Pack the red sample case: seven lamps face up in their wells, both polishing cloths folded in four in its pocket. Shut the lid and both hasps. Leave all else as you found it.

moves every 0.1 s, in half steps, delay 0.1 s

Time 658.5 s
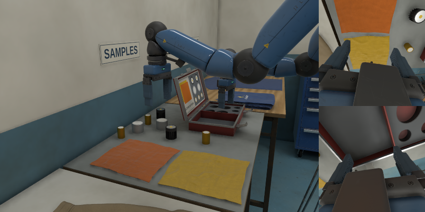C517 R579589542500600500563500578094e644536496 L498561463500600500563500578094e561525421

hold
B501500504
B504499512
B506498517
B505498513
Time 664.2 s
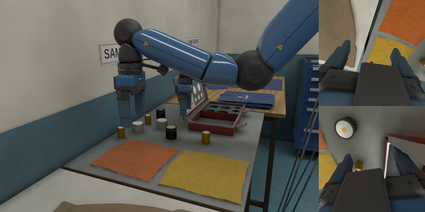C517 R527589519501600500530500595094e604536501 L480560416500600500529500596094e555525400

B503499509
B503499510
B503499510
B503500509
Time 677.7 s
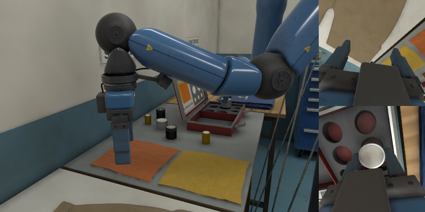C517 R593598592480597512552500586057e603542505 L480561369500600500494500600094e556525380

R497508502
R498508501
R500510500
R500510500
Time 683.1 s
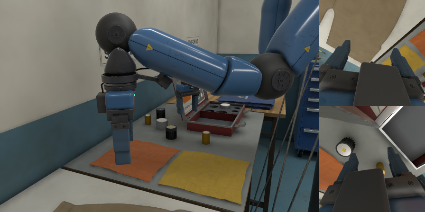C517 R525589516498600506591499541069e602543495 L480561369500600500494500600094e556525380

R447504488509534506500
R457504501509534506500
R466504514510534503500
R470504524511532502500
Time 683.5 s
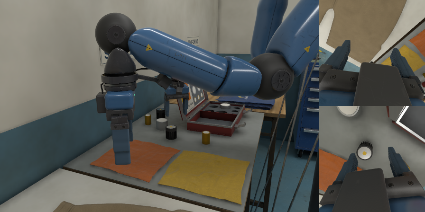C517 R514590515498599514599500516072e593542496 L480561369500600500494500600094e556525380

R470504531511532502500
R469506532510534500503
R467508533512534499500
R467508536512532499500
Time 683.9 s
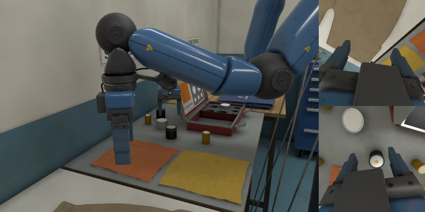C517 R508591521503597523599500490072e584541498 L480561369500600500494500600094e556525380

R467512543512532499500
R469518549512532499500
R481522556510526497500
R493522556508520497500
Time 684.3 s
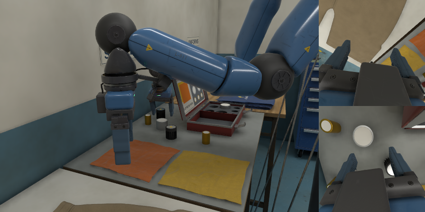C517 R501595532510595530594500466075e572537501 L480561369500600500494500600094e556525380

R501518543504512499500
R502512528503506500500
R502506513
R502500503
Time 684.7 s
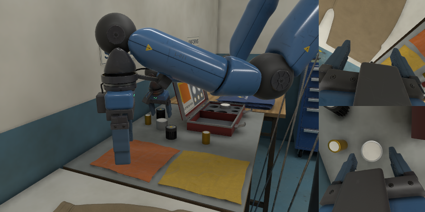C517 R501599540514594532591500458075e570536503 L480561369500600500494500600094e556525380

hold
hold
R499506498
R499512498
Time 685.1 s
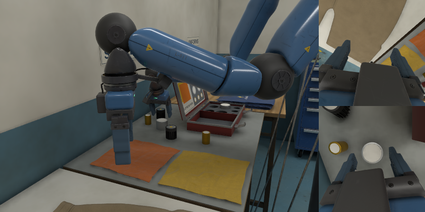C517 R501599540514594532591501458075e570536503 L480561369500600500494500600094e556525380

R500520500
R500526500
R499528498
R499524498
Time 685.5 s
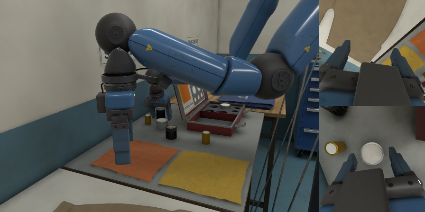C517 R501604540514594532591500458075e569536503 L480561369500600500494500600094e556525380

R499518498497500500500
R500510500
R500504500
hold
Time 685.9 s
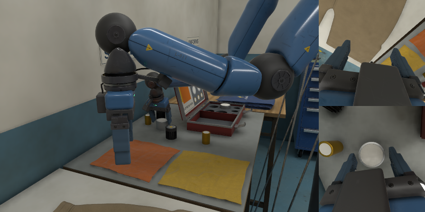C517 R501608540515594530591500458075e568535504 L480561369500600500494500600094e556525380

hold
R500498500500500500476
hold
hold
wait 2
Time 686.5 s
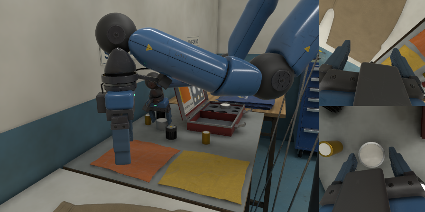C517 R501608540515594530591499458069e568535504 L480561369500600500494500600094e556525380

hold
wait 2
R500500500501500502493
R500500500501500502504
hold
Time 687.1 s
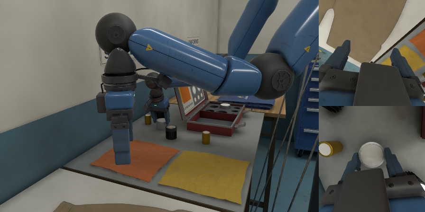C517 R501608540514594531591500458056e568536504 L480561369500600500494500600094e556525380

hold
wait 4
R500484500
R499468498500498500500
R497448485499496498500
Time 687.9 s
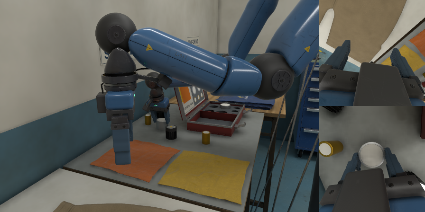C517 R501605540514594531591500458056e569536503 L480561369500600500494500600094e556525380

R500436468497492500500
R508442450494484502500
R520458434492474503500
R528476436490468503500
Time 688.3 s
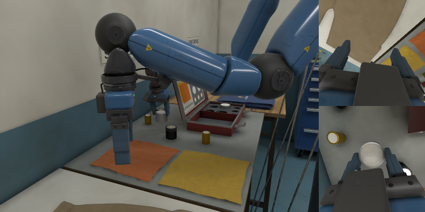C517 R501593531510595529595500468056e576539500 L480561369500600500494500600094e556525380

R534488444488466501500
R535492453488466501500
R534494458487466499500
R534496461487466499500
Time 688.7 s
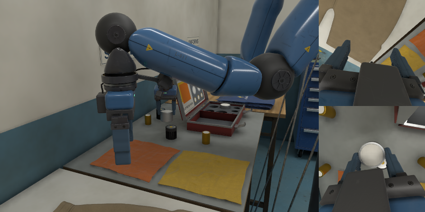C517 R508590519502597522600500493056e588541497 L480561369500600500494500600094e556525380

R533498464487466499500
R535496470489466498500
R538496481489466498500
R545496498488466496500
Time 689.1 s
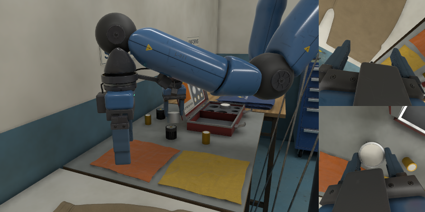C517 R516589512498599513598500520056e597543496 L480561369500600500494500600094e556525380

R555496512489466495500
R563496526489466495500
R569496539491466494500
R568496550494466495500
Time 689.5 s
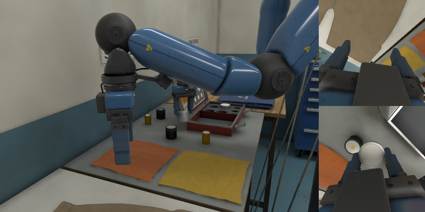C517 R528589515498600504589500545056e607543494 L480561369500600500494500600094e556525380

R562498556495466496500
R554500565497464495500
R545500571497464495500
R540500577499464496500
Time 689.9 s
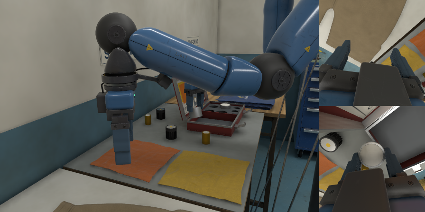C517 R542588528501600499574500567056e610543491 L480561369500600500494500600094e556525380

R539500583500466497500
R541498586500468497500
R546498585500472497500
R552500581504478502500
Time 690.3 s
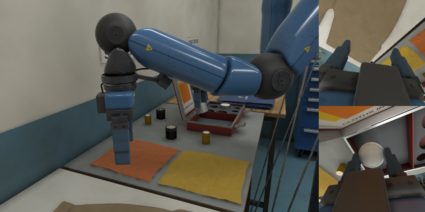C517 R551588546502600498555501584056e606543493 L480561369500600500494500600094e556525380

R559502573506484508500
R566502566512488516500
R570504561515488524500
R573508554515490528500
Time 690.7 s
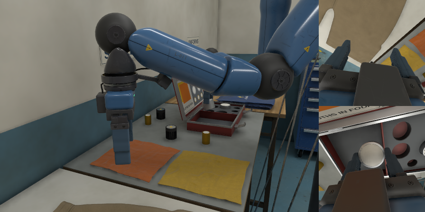C517 R564589561492600503544501590056e606543489 L480561369500600500494500600094e556525380

R570512551516494530500
R562520542513496525500
R549526534509498516500
R531526522506500508500
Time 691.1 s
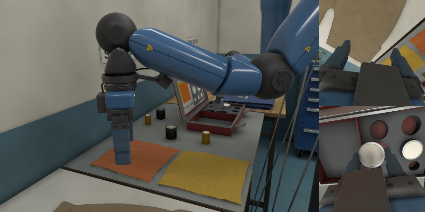C517 R579593570472595511539501592056e604542485 L480561369500600500494500600094e556525380

R515522511503502505500
R508512504
R503504500500500500500
hold
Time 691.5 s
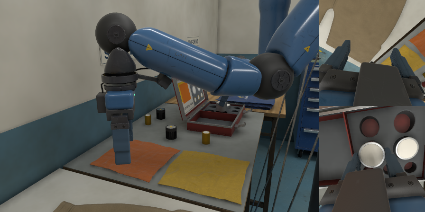C517 R582597573469594514540500592056e604542485 L480561369500600500494500600094e556525380

R500498500
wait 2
R500500500
R502502499
R500506497
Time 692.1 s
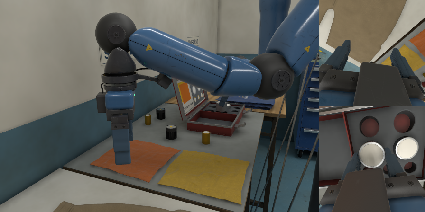C517 R582597573469594514540500592056e604542485 L480561369500600500494500600094e556525380

R500508497
R500510497
R502510499
R500510500
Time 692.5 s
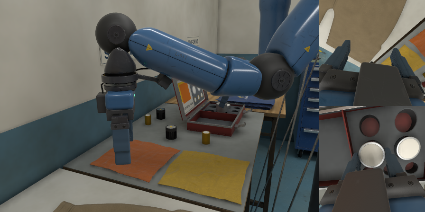C517 R582599572469594514540500592056e604542484 L480561369500600500494500600094e556525380

R500510500
R500510500
R500510500
R500510500
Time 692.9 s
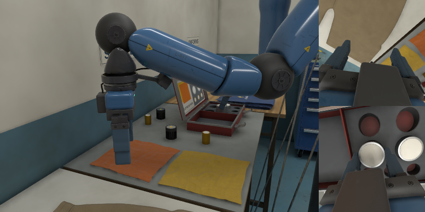C517 R582601572469594514540500592056e604542485 L480561369500600500494500600094e556525380

R500510500
R500510500
R500510500
R500510500
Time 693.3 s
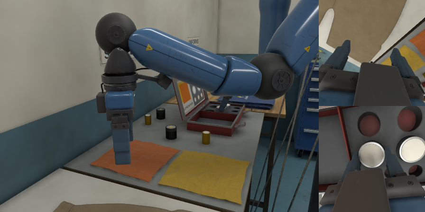C517 R582604572469594514540500592056e604542485 L480561369500600500494500600094e556525380

R500510500
R502506499
R502504499
hold
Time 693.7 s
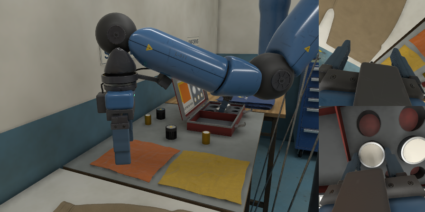C517 R582606572469594514540500592056e604542485 L480561369500600500494500600094e556525380

R500502500
hold
hold
R500502500500500500510
R500502500500500500506
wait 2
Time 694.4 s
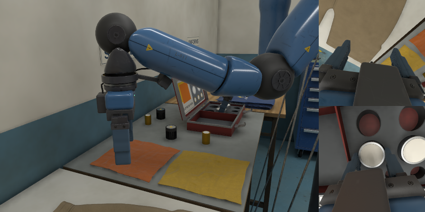C517 R582606572469594514540500592063e604542485 L480561369500600500494500600094e556525380

R500496500
R500482500
R500468500
R500460500
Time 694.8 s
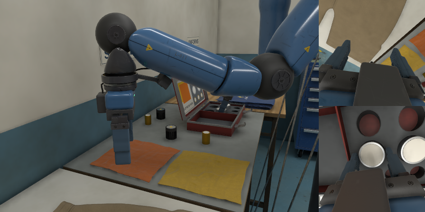C517 R582603572469594514540500592062e604542485 L480561369500600500494500600094e556525380

R502462499
R500478500
R500494500
hold
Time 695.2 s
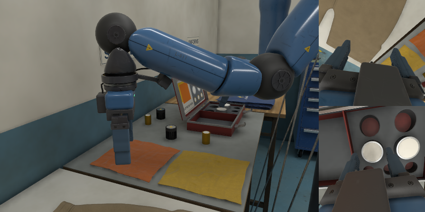C517 R582597572469594514540500592062e604542484 L480561369500600500494500600094e556525380

hold
R489496495497502495500
R476490487495504489503
R461484479493504483500
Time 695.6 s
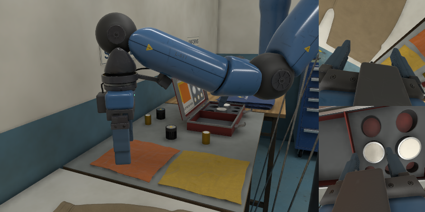C517 R580596571473596512541500591062e605542485 L480561369500600500494500600094e556525380

R445482468488506476504
R437480459487508475500
R435478453487508475500
R436480448487508478500
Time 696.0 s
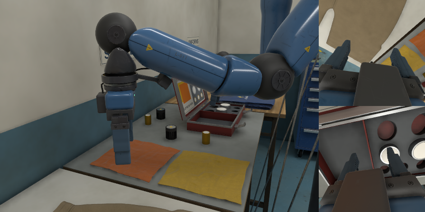C517 R566592563492600504546500589066e606543489 L480561369500600500494500600094e556525380

R435484440490510483500
R439492435493510490500
R443496430496508498503
R448498424498508501500
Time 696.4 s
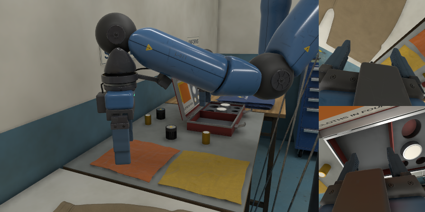C517 R553590549501600500552500585066e607543492 L480561369500600500494500600094e556525380

R455502419498508501500
R458504420500508503500
R456504421500508503500
R454504422498508504500
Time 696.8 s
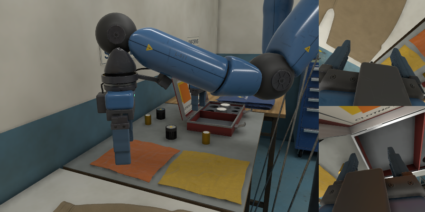C517 R543590531501600501558499582069e610543491 L480561369500600500494500600094e556525380

R449506425498508504500
R441506431498508501500
R432506438498508501500
R424508448498508501500
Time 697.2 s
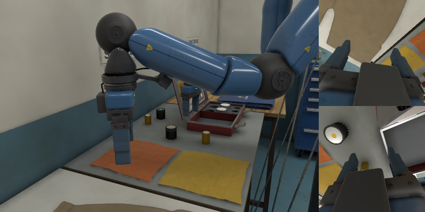C517 R530591516500600501563499578069e606543494 L480561369500600500494500600094e556525380

R421510458498508501500
R428516471498510501500
R440520484498510501500
R459518495498506501500
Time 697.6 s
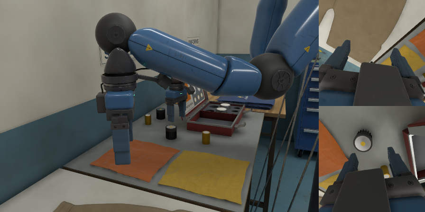C517 R514595510500600500568499573069e593542497 L480561369500600500494500600094e556525380

R474514499498504501500
hold
hold
hold
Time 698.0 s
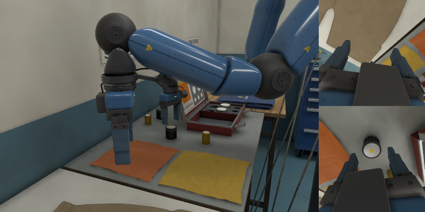C517 R511597510500600500569500572069e590542497 L480561369500600500494500600094e556525380

R500500500
hold
R498506501
R500514500
R502524499
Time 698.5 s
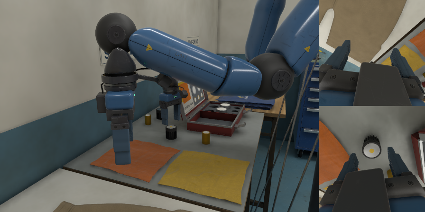C517 R510598510500600500569500572069e589542497 L480561369500600500494500600094e556525380

R502530499500498500500
R500530500
R500528500
R502520499
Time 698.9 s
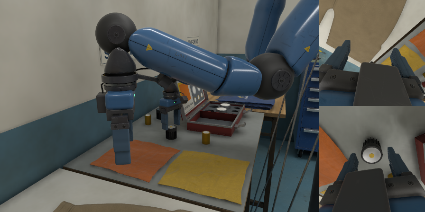C517 R511604510500600500569500573069e589542497 L480561369500600500494500600094e556525380

R502512499
R500506500
hold
hold
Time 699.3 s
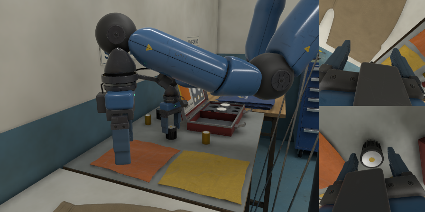C517 R511607509500600500569500573069e589542497 L480561369500600500494500600094e556525380

R500498500500500500474
hold
hold
hold
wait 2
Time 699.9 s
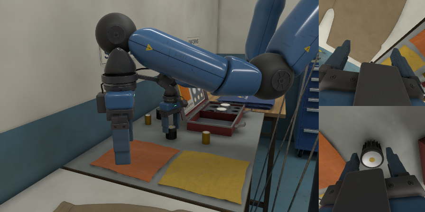C517 R511607509500600500569500573049e589542497 L480561369500600500494500600094e556525380

hold
hold
R500500500500500500494
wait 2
R502486499
R504468499
R512450496
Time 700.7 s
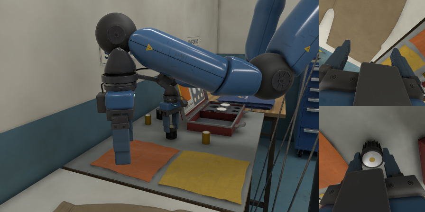C517 R511605509500600500569500573049e590542497 L480561369500600500494500600094e556525380

R527438496501498502500
R552444500500494500500
R573460509500492500500
R579474528500490500500
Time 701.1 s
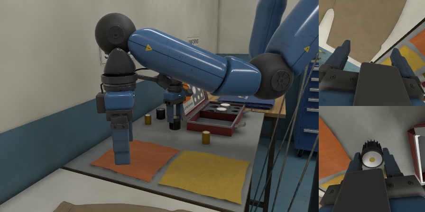C517 R519593509499600500567501575049e600543496 L480561369500600500494500600094e556525380

R576484544500490500500
R570490553499490498500
R566494561500490497500
R559496569502490499500
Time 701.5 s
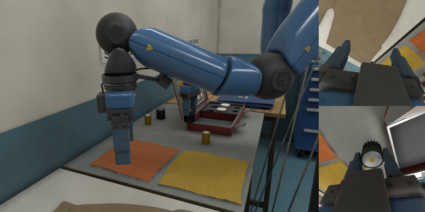C517 R535589519499600499561501580049e611543492 L480561369500600500494500600094e556525380

R554500572502490499500
R546500578502490499500
R541500581502490499500
R539500585502490499500
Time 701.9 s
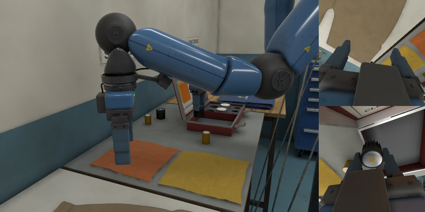C517 R547589535499600499554501584049e611542489 L480561369500600500494500600094e556525380

R535500588502492499500
R536502585502494499500
R537502584502494499500
R540500584502494499500
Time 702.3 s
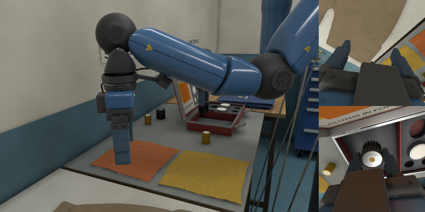C517 R555589553499600499549501587049e605543493 L480561369500600500494500600094e556525380

R540500584502494499500
R540500584
R539502585502498499500
R539502585502498499500
